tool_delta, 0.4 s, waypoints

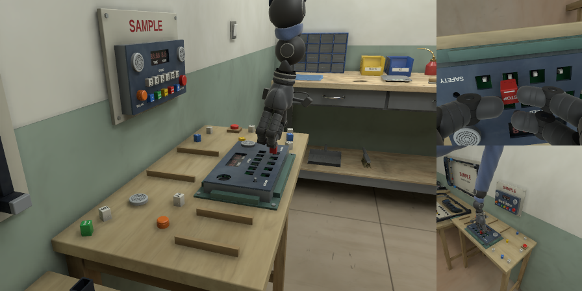R 146 322 896, -15 99 2, -48 -5 -88, 11, tips 0 -18 158, 15 17 160, -15 13 159. Base. Camera 404, -1 34 94, 100 2 0

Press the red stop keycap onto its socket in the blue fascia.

R505502505500500500489t500502498i500497499m500500500 B500500500
